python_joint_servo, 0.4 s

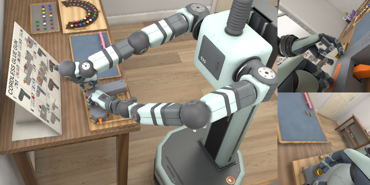R joints 93 -11 -20 21 31 -111 132, 565 -215 67, 3 -1 -100, -95 -32 -2, 26, tips 12 22 104, 19 60 105, 6 60 105, -8 34 56. L joints 96 11 53 82 -11 5 -77, 567 -131 62, 25 -45 -86, -40 76 -51, 0, tips 11 -41 102, 18 -41 105, 3 -42 105, -11 -42 102. Torso joints 666. Base. Camera 834 740 1096, -32 -60 -73, -90 43 4
right.servo_j([1.627, -0.195, -0.344, 0.365, 0.547, -1.939, 2.308])
right.gripper.move(0.026)
right.move_thumb(0.012, 0.022, 0.104)
right.move_index(0.019, 0.060, 0.105)
right.move_middle(0.006, 0.060, 0.105)
right.move_ring(-0.008, 0.034, 0.056)
left.servo_j([1.675, 0.192, 0.930, 1.428, -0.191, 0.095, -1.342])
left.gripper.move(0.000)
left.move_thumb(0.011, -0.041, 0.102)
left.move_index(0.018, -0.041, 0.105)
left.move_middle(0.003, -0.042, 0.105)
left.move_ring(-0.011, -0.042, 0.102)
torso.move(0.666)
base.move(0.000, 0.000, 0.000)

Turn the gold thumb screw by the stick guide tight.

right.servo_j([1.874, -0.346, -0.253, 0.895, 0.576, -1.448, 1.852])
right.gripper.move(0.022)
right.move_thumb(0.012, 0.021, 0.105)
right.move_index(0.020, 0.057, 0.105)
right.move_middle(0.006, 0.056, 0.105)
left.servo_j([1.655, 0.183, 0.922, 1.405, -0.186, 0.083, -1.342])
left.move_thumb(0.014, -0.041, 0.102)
left.move_index(0.018, -0.036, 0.103)
left.move_middle(0.003, -0.039, 0.104)
torso.move(0.667)
base.move(0.000, 0.000, 0.001)
